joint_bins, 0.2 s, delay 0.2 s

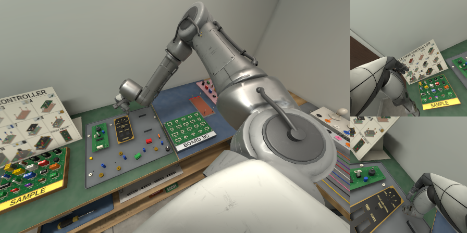R joints 96 50 -127 105 28 -36 113, 696 -155 100, 3 0 -100, 99 15 3, 8, tips 16 33 134, 17 68 135, 7 47 80, -11 44 71. L joints 52 74 -16 127 73 -100 54, 579 346 417, 0 0 -100, -100 0 0, 104, tips 9 10 133, 25 -112 135, 6 -113 135, -11 -113 131. Torso joints 821. Base. Head -39 48. Camera 117 -49 637, 51 -42 -75, -63 -77 0

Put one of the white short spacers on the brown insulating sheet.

129 104 132 110 149 115 137 23 128 128 128 128 128 128 128 128 128 128 128 128 129 128 128 128 128 127 128 255 128 128 128 128 128 128 128 128 128 128 128 128 127 128 128 128 128 128
